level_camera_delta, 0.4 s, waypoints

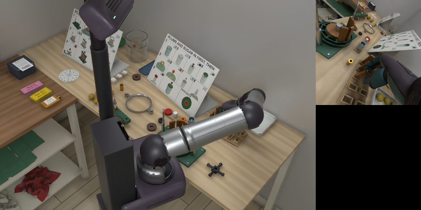R 350 1280 1261, 1 100 0, -78 1 63, 19, tips 15 30 124, 23 64 125, 6 64 126, -10 40 66, -22 39 59. Base. Camera 1391, 1 68 73, 100 -1 0

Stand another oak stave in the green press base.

R500499500500500501491t500506500i499497500m498494499r500500500l500500500 B500499499
